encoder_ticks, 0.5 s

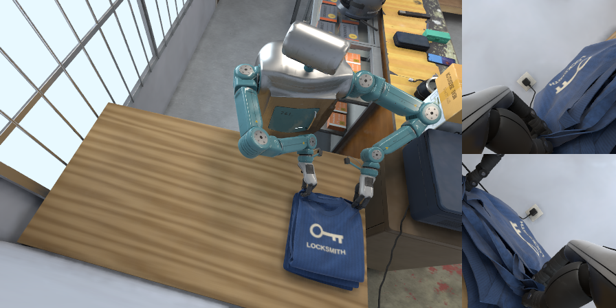R joints 100 -2 -116 112 23 -102 114, 484 39 65, 46 -10 -88, 88 12 45, 0, tips 18 35 125, 21 50 126, 7 50 125. L joints 72 73 -89 129 -3 -46 87, 529 253 65, 46 -10 -88, -87 16 -47, 0, tips 13 -35 124, 22 -48 125, 5 -50 126. Torso joints 230. Base. Camera 854 -309 1045, -49 2 -87, -2 100 4
3187,2030,724,3327,2312,887,3350,0,18,35,125,21,50,126,7,50,125,2870,2875,1038,3513,2011,1525,3043,0,13,-35,124,22,-48,125,5,-50,126,230,0,0,2048

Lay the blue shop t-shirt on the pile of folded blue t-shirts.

3188,2034,736,3333,2325,891,3346,3,15,32,124,21,62,126,5,64,125,2881,2879,1037,3520,2044,1522,3025,4,15,-31,124,22,-62,126,4,-67,127,230,0,0,2048
